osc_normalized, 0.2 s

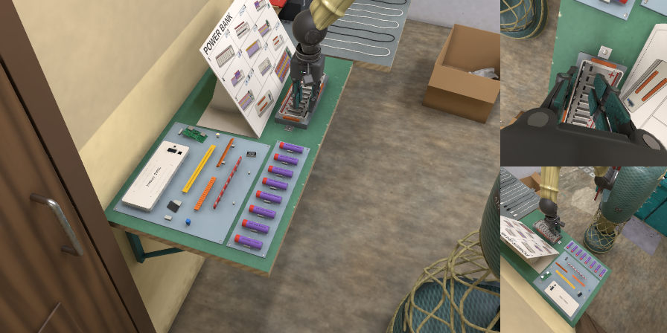R 616 -370 63, -1 0 -100, 96 -27 0, 30. Camera 651 665 926, 8 -67 -74, -100 -9 -3

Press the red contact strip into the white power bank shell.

[0.169, 0.246, 0.003, 0.000, 0.000, 0.000, 0.46]
